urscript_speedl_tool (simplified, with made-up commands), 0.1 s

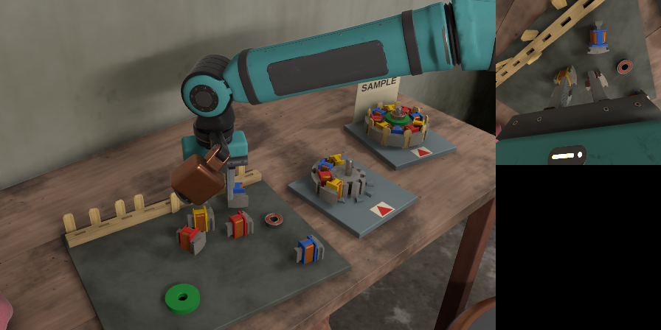R -57 627 804, 1 100 0, 98 -1 19, 37. Camera 710, 0 57 82, 100 0 0

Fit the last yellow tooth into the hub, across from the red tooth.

speedl(in_tool([-0.013, -0.046, 0.003, 0.06, -0.07, -0.06]), a=5)
rq_move(169)
